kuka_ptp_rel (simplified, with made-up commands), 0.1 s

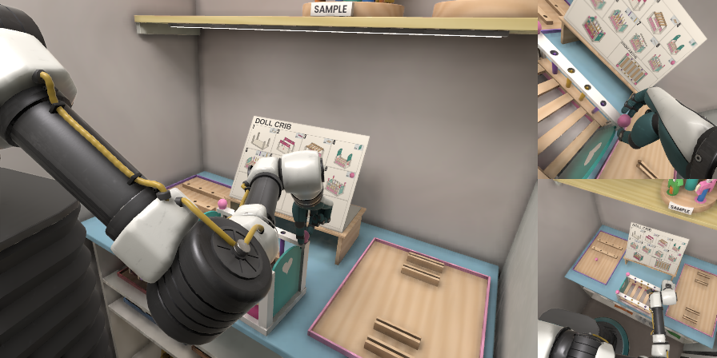R joints -9 53 108 41 -56 18, 424 -445 179, -1 -1 -100, 100 -1 -1, 29, tips 14 25 124, 24 69 125, 6 69 125, -10 40 66, -22 39 59. Torso joints 440. Base. Camera -224 -593 601, 86 32 -40, 36 -93 3

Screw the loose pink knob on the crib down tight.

PTP_REL {A1 1.84, A2 0.99, A3 -2.34, A4 8.42, A5 -0.85, A6 -11.81}
GRIP(28.8)
